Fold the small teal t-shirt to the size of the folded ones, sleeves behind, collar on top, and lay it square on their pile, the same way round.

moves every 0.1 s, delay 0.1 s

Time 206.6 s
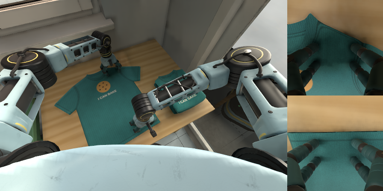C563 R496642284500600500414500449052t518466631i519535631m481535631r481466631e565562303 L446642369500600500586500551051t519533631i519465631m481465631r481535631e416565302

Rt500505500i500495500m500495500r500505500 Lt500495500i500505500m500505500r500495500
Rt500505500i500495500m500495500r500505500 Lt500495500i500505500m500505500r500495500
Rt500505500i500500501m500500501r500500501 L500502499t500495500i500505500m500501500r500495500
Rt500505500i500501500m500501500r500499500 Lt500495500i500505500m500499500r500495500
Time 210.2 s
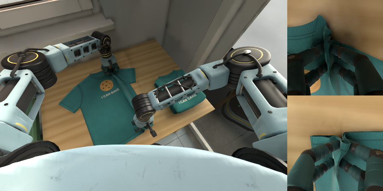C563 R496643284500600499414500449001t518503628i519520629m481510626r481493626e566562302 L446643369500600500586500551001t518497628i519480629m481484628r481500625e416565302

L501502499
Rm500469478
hold
L500503499
hold
L500502499
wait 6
L500503499
hold
hold
Rt501526480 L500502499
hold
hold
hold
hold
L500503499
hold
L501502499
hold
hold
R500497500 L500496499
R500490500500500499500 L500490499
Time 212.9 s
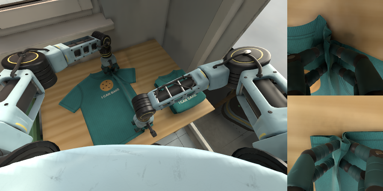C563 R496643284500600499414500449001t518503628i519520629m481510626r481493626e566562302 L446642369500600500586500551001t518497628i519480629m481484628r481500625e416565302

R500482500i500457472r500529478 L500482499501500500500
R501476499 L501476499
R502472498499500499500 L501471498502500501500
R502469499 L502468499
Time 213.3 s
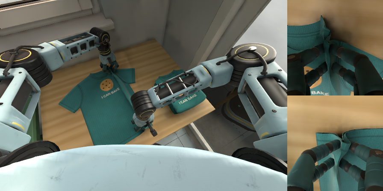C563 R496637284501600499414500449001t518503628i519520629m481510626r481493626e566560302 L446637368500600501586500551001t518497628i519480629m481484628r481500625e414563301

R503467501498500499500 L501466499502499501500
R503466501498499499500 L502465499502498501500
R504466502498499498500 L501465499
R505467502498498498500 L502466499502498501500
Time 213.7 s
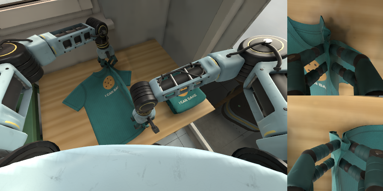C563 R497626284502600497414500448001t518503628i519520629m481510626r481493626e568555302 L446626368499600503585499552001t518497628i519480629m481484628r481500625e411558300

R506469503e507482499 L502468500e499492500
R507472503498499499500 L502471499501499501500e500487501
R506475502498499499500 L502475499501499501500
R506480502 L501479499501499501500
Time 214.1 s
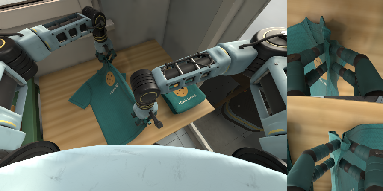C563 R499617285503600495415500447001t518503628i519520629m481510626r481493626e571550302 L447617369498600505585499553001t518497628i519480629m481484628r481500625e409554300

R504486501 L501486499
hold
hold
hold
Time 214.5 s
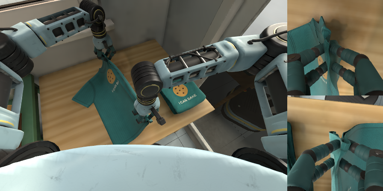C563 R500612286504600494416500446001t518503628i519520629m481510626r481493626e572547302 L447612369497600506584500554001t518497628i519480629m481484628r481500625e409551300

hold
R501500499
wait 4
R502494500 L501493500
R504489501500499499500 L502488500501499501500
R505483502 L503482501
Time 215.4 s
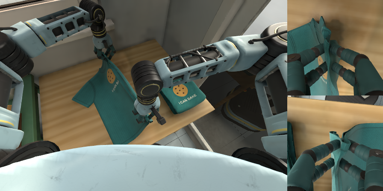C563 R501611286504600494416500446001t518503628i519520629m481510626r481493626e573546301 L447611369497600506584500554001t518497628i519480629m481484628r481500625e409550300

R506480502499499499500 L503479501
R507477503 L504477501501499501500
R508475503499499499500 L504474502
R508473504499498499500 L504472502501499501500
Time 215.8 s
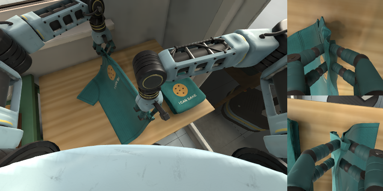C563 R502605287505600494416501445001t518503628i519520629m481510626r481493626e575544301 L448605370496600507584500555001t518497628i519480629m481484628r481500625e410548300

R509471504 L504470502501499501500
R509469504499498499500e509485495 L505468502501498501500
R509468504e509483494 L505467502
R510466504498498499500 L505465502502498501500
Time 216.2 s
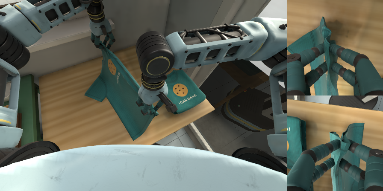C563 R505594289506600493418501443001t518503628i519520629m481510626r481493626e578538299 L449593371495600508582500557001t518497628i519480629m481484628r481500625e412543301

R510465504 L505465502
R510464505498498499500 L505464502502498501500
R510464505499498499500 L505463501
R510464505499498499500 L505463501501498501500
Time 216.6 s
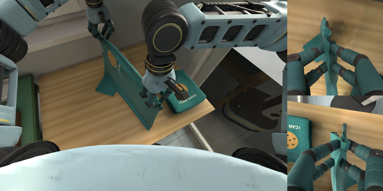C563 R508582291506599491419500442001t518503628i519520629m481510626r481493626e581534297 L451582372494599509581500558001t518497628i519480629m481484628r481500625e415538302

R510465504499498499500 L504463501501498501500
R509465504499498499500e503484494 L504465501501498501500
R509466504e503480492 L504466501501498501500
R508467504499498499500e503476490 L504466500
